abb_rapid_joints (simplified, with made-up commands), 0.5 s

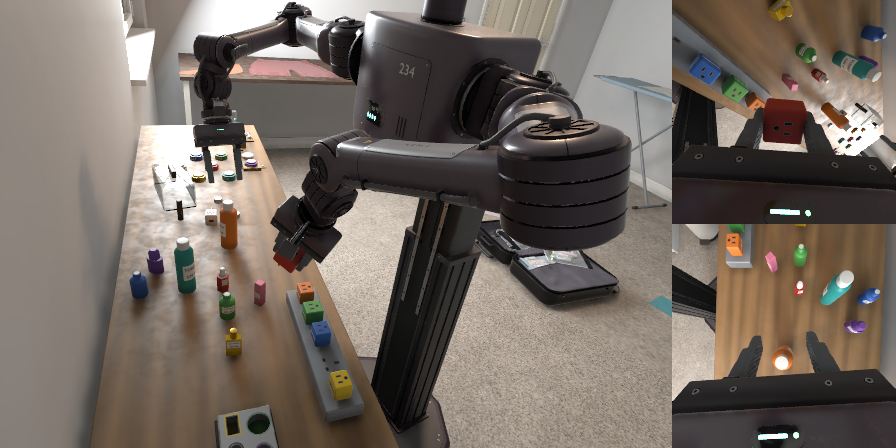R joints 78 96 -87 125 -68 18 -142, 340 -302 1025, 4 44 -90, 99 -12 -2, 54. L joints 98 44 -114 133 -44 -7 23, 326 15 1007, 3 -47 -88, 51 -75 42, 45. Torso joints 821. Base. Camera 635 584 1480, -49 -70 -52, -85 52 11
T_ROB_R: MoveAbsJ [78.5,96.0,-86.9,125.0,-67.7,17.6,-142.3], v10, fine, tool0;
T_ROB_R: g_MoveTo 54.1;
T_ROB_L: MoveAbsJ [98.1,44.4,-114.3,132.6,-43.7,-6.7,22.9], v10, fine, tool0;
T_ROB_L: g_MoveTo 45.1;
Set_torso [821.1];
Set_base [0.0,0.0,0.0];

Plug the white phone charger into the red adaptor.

T_ROB_R: MoveAbsJ [69.6,94.4,-91.1,110.7,-66.1,2.9,-149.9], v400, fine, tool0;
T_ROB_L: MoveAbsJ [98.0,44.7,-119.4,133.7,-57.7,-11.7,53.0], v300, fine, tool0;
T_ROB_L: g_MoveTo 35.3;
Set_torso [818.2];
